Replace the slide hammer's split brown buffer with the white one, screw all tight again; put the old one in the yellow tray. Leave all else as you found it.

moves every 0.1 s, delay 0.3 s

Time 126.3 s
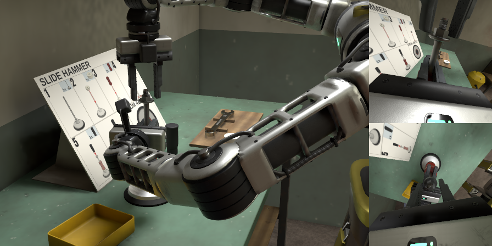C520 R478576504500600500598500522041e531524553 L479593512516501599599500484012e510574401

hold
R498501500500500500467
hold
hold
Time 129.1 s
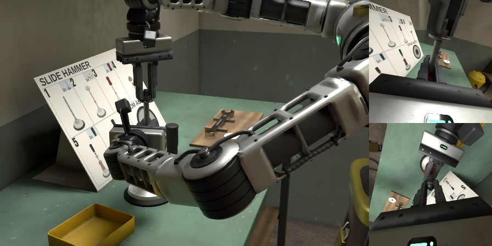C520 R478576505500600500420500439018e530530554 L479593512516501599599500484012e510574401

R499498500500447500500
R499498500500447500500
R499498500500448500500
R499498500500451500500
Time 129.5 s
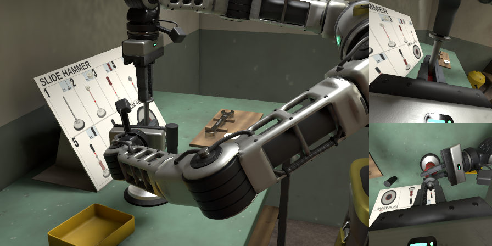C520 R478576505500600500488500401018e529531554 L479593512516501599599500484012e510574401

R499498500500470500500
R499498500500490500500
hold
hold
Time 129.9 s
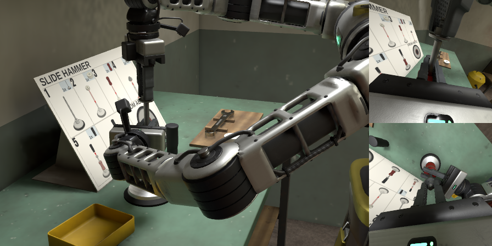C520 R478576504500600500549500413018e529531553 L479593512516501599599500484012e510574401

R499498500500500500523
hold
R499500501
hold
R499503501500504500500
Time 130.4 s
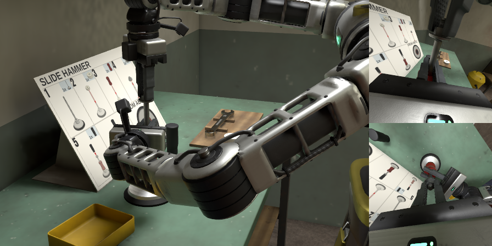C520 R477575504500600500553500415030e529531553 L479593512516501599599500484012e510574401

R499502500500522500500
R499502500500542500500
R498502500500551499500
R498502501500552499500
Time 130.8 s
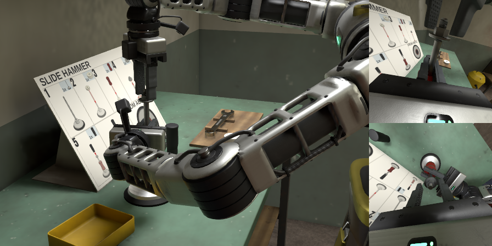C520 R478575505499600500551500414041e529531554 L479593512516501599599500484012e510574401

R499502500500552500500
R499501500500553500500
R499501501500553500500
R499501500500552500500e501494500
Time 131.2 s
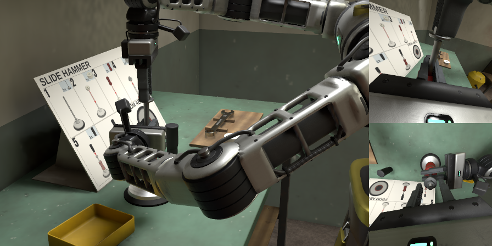C520 R477576505500600500482500402041e529531553 L479593512516501599599500484012e510574401

R499501500499552500500
R498500500499553500500
R499501501500553500500
R499501500500552500500
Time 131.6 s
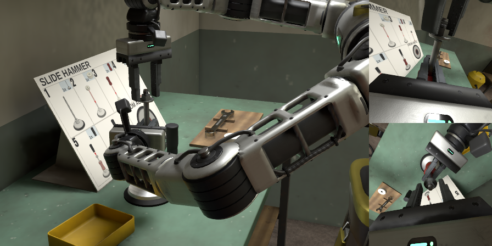C520 R478576504500600501412500453041e530529553 L479593512516501599599500484012e510574401

R499501500500552500500
R499501501500553499500
R498501500500553500500
R498501500500552500500
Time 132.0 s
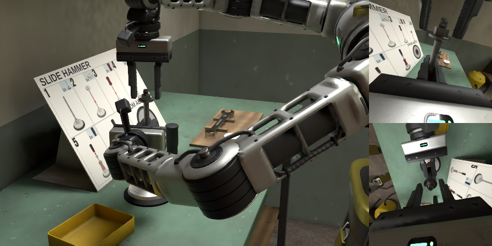C520 R478576504500600500402500522041e530528553 L479593512516501599599500484012e510574401

R499500500500552500500
R499500500500553500500
R499501500500553500500
R499501501500552500500
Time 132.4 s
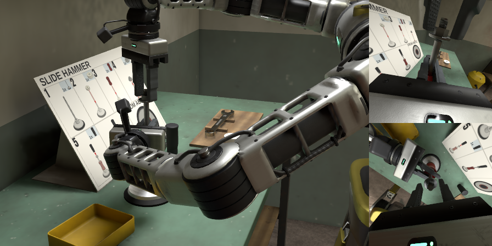C520 R478576504500600500448500586041e530527553 L479593512516501599599500484012e510574401

R499501501499552500500
R498501500499553500500
R498501500500553499500
R499501500500552499500
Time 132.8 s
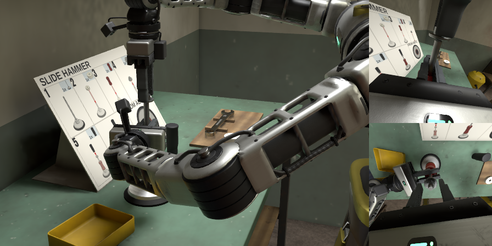C520 R478576505500600500535500594041e530526554 L479593512516501599599500484012e510574401

R499501500500552500500
R499501500500549500500
R499501500500530499500
R498501501500510500500
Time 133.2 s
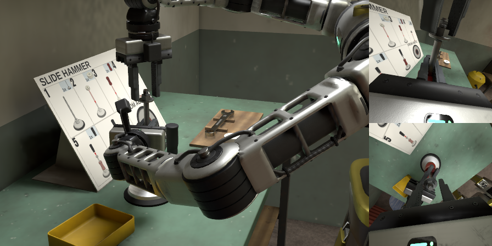C520 R478576505500600500592500539041e531524553 L479593512516501599599500484012e510574401

hold
hold
R499500500500500499467
hold
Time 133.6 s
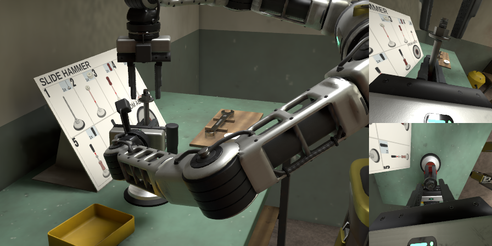C520 R477576504500600500600500503041e531524553 L479593512516501599599500484012e510574401

R499501500
hold
R498501500500496500500
R498500500500477500500
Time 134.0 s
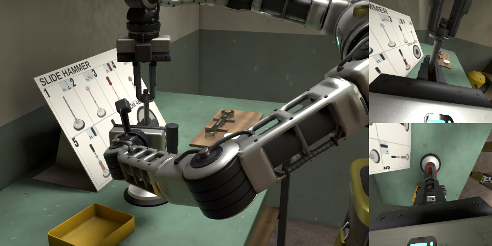C520 R478576505500600500600500503018e531524553 L479593512516502599599500484012e510574401

R499500500500457500500
R499499500500449500500
R499499500500448500500
R499498500500448500500
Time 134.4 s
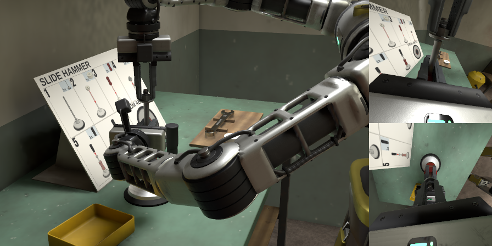C520 R478576505500600500598500518018e531524553 L479593512516502599599500484012e510574401

R499498500500447500500
R499498500500447500500
R499498500500447500500
R499498500500448500500
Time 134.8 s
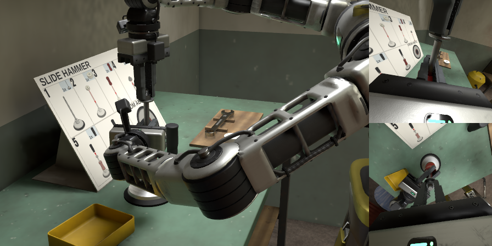C520 R478576505500600500557500582018e530526553 L479593512516502599599500484012e510574401

R499498500500448500500
R499498500500447500500
R499498500500447500500
R499498501500447500500
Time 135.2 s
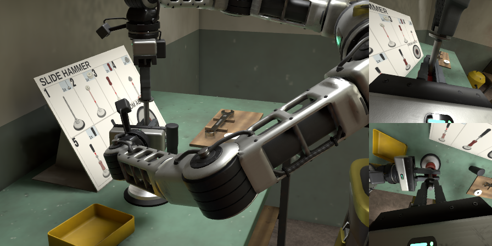C520 R478576505500600500480500598018e530527553 L479593512516502599599500484012e510574401

R499498501500447500500
R499498501500448500500
R499498501500448500500
R499498501500447500500
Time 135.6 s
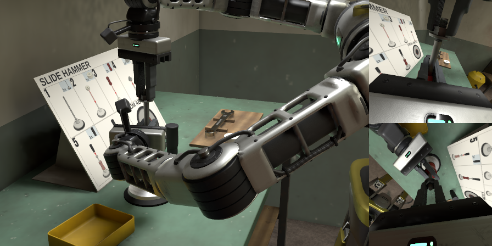C520 R478576504500600500415500553018e530529553 L479593512516502599599500484012e510574401

R498498501500447500500
R498498501500448500500
R498498501500448500500
R498498501500447500500
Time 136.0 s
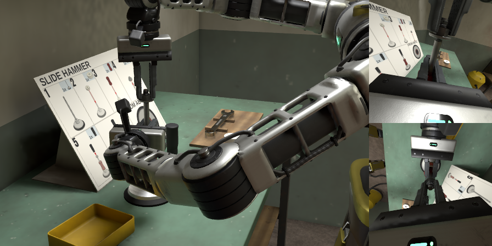C520 R478576504500600500406500465018e530530553 L479593512516502599599500484012e510574401

R498498500500447500500
R498498500500447500500
R498498500500447500500
R498498500500448500500
